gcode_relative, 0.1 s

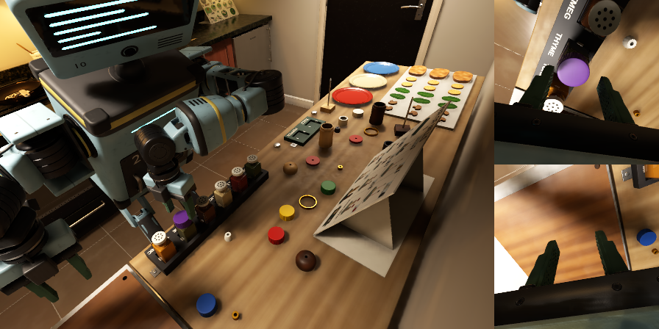R 340 -376 1037, 0 1 -100, 16 99 1, 48. L 321 -114 970, 1 -1 -100, 97 25 0, 58. Base. Camera 780 -323 1479, -53 56 -64, 77 62 -10

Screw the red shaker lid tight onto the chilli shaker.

T2 G91 G1 X11.6 Y7.9 Z5.1 A0.0 B0.0 C7.8 S57.9
